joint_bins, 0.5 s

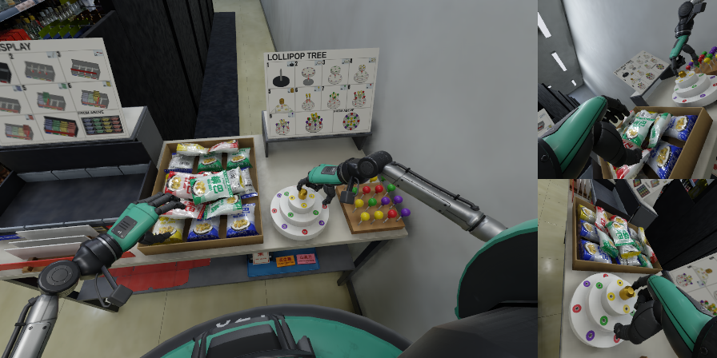R joints 6 52 -25 104 64 -50 -24, 427 -235 119, 0 1 -100, 71 70 1, 44, tips 15 14 124, 13 102 123, 7 44 74, -10 41 67, -21 39 59. L joints -26 23 4 121 76 -39 -58, 390 161 186, 43 -36 -83, -62 54 -56, 64, tips 15 -7 124, 21 -86 125, 4 -86 125, -12 -87 121, -27 -89 109. Torso joints 427. Base. Camera 81 -16 675, 62 -13 -77, -21 -98 0

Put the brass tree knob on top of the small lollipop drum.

139 121 119 123 135 121 109 78 128 128 128 129 110 128 128 128 128 128 128 128 128 128 128 130 128 126 127 126 128 130 168 128 128 128 128 128 128 128 128 128 128 128 128 128 128 128 128 127 128 128
